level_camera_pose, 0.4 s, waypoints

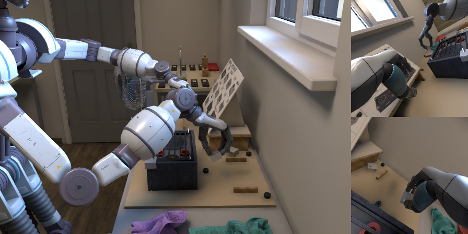R 137 586 1137, 8 100 -3, 99 -7 9, 26, tips 21 35 153, 34 80 154, 9 83 154. L 42 554 1541, 31 88 -35, -57 47 67, 58, tips 22 -18 153, 34 -97 155, 9 -97 155. Base. Camera 1588, -1 37 93, 100 3 0
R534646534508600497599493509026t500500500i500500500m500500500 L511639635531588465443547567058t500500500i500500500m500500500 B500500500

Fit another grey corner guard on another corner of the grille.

R514638526512599493599488500011t503518495i499493498m499493498
